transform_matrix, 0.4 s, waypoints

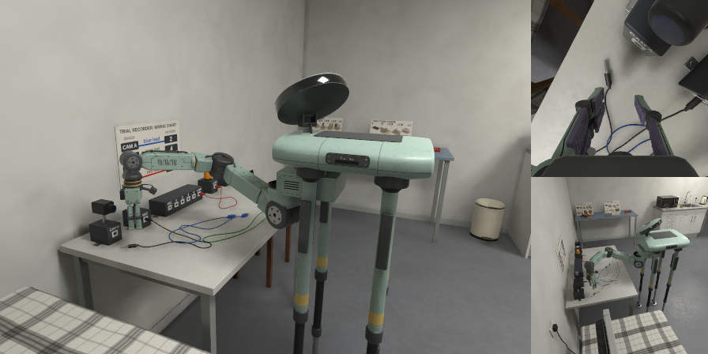R 769 192 93, 0 0 -100, 60 -80 0, 49. Base. Camera -160 1100 598, 38 -89 -25, -92 -40 2
matrix: 0.798 0.602 0.001 0.769 0.602 -0.798 -0.003 0.192 -0.001 0.003 -1.000 0.093; gripper: 0.049
base: 0.000 0.000 0.000

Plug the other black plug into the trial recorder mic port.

matrix: 0.720 0.693 0.002 0.762 0.693 -0.720 0.005 0.218 0.004 -0.002 -1.000 0.076; gripper: 0.050
